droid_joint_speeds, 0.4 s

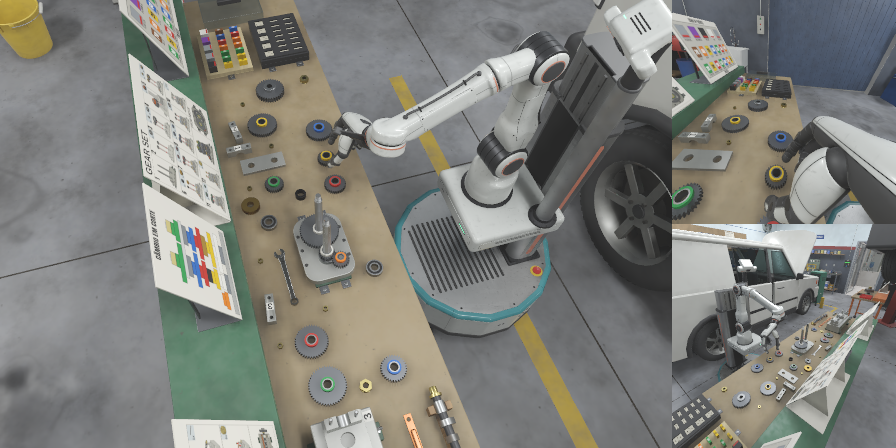R joints -7 -5 116 -72 83 117, 557 -121 901, 45 -14 -88, -29 -96 1, 40, tips 21 24 176, 21 109 178, 9 61 105, -14 57 93, -30 55 85. Torso joints 286. Base. Camera 824 801 2060, -15 -50 -85, -96 28 1

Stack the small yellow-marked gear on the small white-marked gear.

[0.18, 0.11, 0.15, 0.03, -0.37, 0.24, 0.72, 0.000, -0.006, 0.000, 0.000, -0.001, 0.000, 0.000, 0.001, 0.003, 0.000, 0.000, 0.002, -0.001, 0.000, 0.002, 0.000, 0.000, 0.000, 0.000]
